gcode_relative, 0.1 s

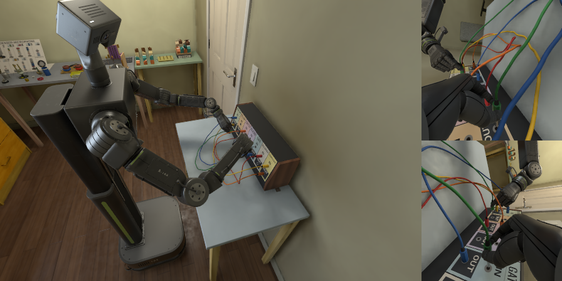R 617 -71 154, 58 8 -81, -9 100 3, 3, tips 13 29 104, 13 51 105, 6 38 53, -8 35 48, -18 34 44. L 607 134 98, 60 -9 -79, 12 99 -2, 3, tips 13 -28 104, 13 -50 105, 6 -38 53, -9 -36 47, -19 -35 43. Base. Camera 238 -688 851, 21 70 -68, 96 -28 1

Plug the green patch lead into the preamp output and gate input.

T1 G91 G1 X2.4 Y-0.2 Z-0.5 A0.0 B0.0 C0.0 S0.0
T2 G91 G1 X2.2 Y0.1 Z-0.6 A0.0 B0.0 C0.0 S0.0
